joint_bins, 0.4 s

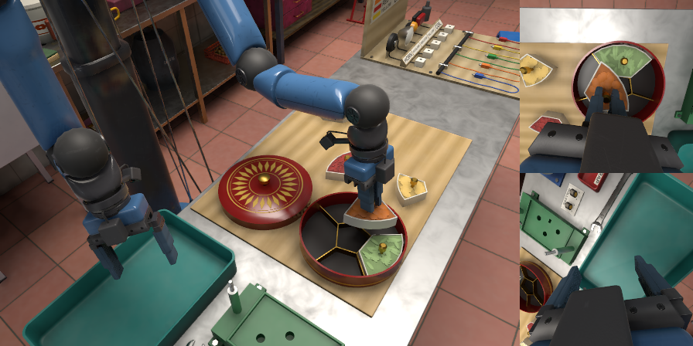R joints 8 1 129 0 -110 32, 464 -266 173, 34 -4 -94, -61 -77 -18, 94. L joints -8 35 72 -1 -96 4, 669 143 129, 18 0 -98, -6 -100 -1, 15. Torso joints 706. Camera 903 -362 747, -53 47 -70, 72 69 -8

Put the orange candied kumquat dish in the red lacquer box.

128 128 128 128 128 128 255 104 144 99 132 140 107 0 128
